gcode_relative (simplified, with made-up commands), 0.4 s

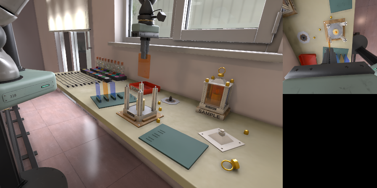R 557 239 993, -1 0 -100, -56 -83 0, 1. Base. Camera 715 -400 1052, -23 91 -33, 96 26 5

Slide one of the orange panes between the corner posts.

G91 G1 X24.7 Y-16.3 Z-14.2 A0.0 B-0.2 C1.5 S3.2
